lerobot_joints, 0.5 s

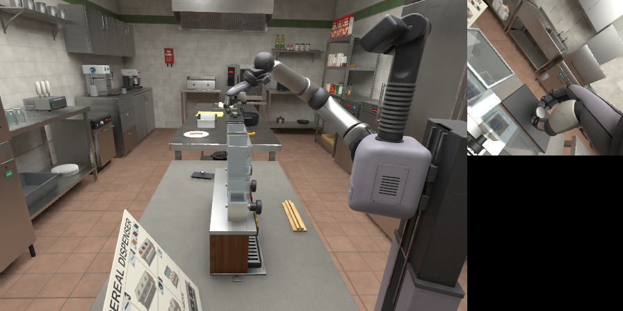R joints 126 40 89 84 -80 -80 23, 536 -91 399, 2 -2 -100, 92 40 1, 17, tips 14 23 104, 20 53 105, 5 51 105, -9 36 46. Torso joints 733. Base. Camera 232 799 563, 31 -89 -33, -94 -33 2
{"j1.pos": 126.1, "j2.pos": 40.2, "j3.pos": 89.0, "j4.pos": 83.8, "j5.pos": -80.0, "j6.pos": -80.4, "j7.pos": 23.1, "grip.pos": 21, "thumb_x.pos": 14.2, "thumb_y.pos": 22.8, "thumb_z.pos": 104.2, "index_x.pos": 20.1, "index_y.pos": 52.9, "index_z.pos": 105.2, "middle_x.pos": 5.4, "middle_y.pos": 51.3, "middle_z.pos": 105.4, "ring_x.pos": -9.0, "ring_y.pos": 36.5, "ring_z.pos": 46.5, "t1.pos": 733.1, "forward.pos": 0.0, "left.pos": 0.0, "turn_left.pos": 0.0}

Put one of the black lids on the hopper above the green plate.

{"j1.pos": 126.1, "j2.pos": 40.2, "j3.pos": 88.9, "j4.pos": 83.8, "j5.pos": -80.0, "j6.pos": -80.4, "j7.pos": 23.1, "grip.pos": 45, "thumb_x.pos": 13.5, "thumb_y.pos": 13.4, "thumb_z.pos": 104.4, "index_x.pos": 20.3, "index_y.pos": 62.4, "index_z.pos": 105.4, "middle_x.pos": 5.4, "middle_y.pos": 63.9, "middle_z.pos": 105.7, "ring_x.pos": -9.0, "ring_y.pos": 35.5, "ring_z.pos": 49.5, "t1.pos": 733.2, "forward.pos": 0.0, "left.pos": 0.0, "turn_left.pos": 0.0}
